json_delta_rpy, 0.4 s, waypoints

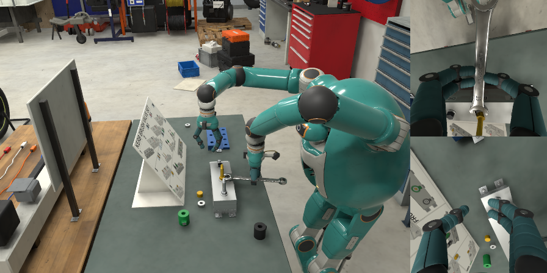R 497 -180 103, 0 1 -100, -86 51 0, 34, tips 0 -26 145, 12 25 147, -12 25 147. L 370 37 68, -5 -13 -99, 38 91 -14, 12, tips 0 17 130, 12 -13 131, -12 -13 131. Base. Camera 732 1007 830, -16 -86 -49, -98 20 -4

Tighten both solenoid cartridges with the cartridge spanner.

{"right": {"position": {"x": 0.0, "y": -0.1, "z": 0.2}, "thumb": {"thumb_x": 0.0, "thumb_y": -0.1, "thumb_z": 0.4}, "index": {"index_x": 0.0, "index_y": 0.1, "index_z": -0.1}, "middle": {"middle_x": 0.0, "middle_y": -0.7, "middle_z": 0.1}}, "left": {"position": {"x": 8.3, "y": -1.6, "z": 0.2}, "rotation": {"roll": -0.1, "pitch": -0.1, "yaw": 0.0}, "grip": 0.00, "thumb": {"thumb_x": 0.0, "thumb_y": -12.8, "thumb_z": -8.4}, "index": {"index_x": 0.0, "index_y": 15.2, "index_z": -9.8}, "middle": {"middle_x": 0.0, "middle_y": 11.4, "middle_z": -6.4}}, "base": {"forward": 0.0, "left": 0.1, "turn_left": 0.0}}
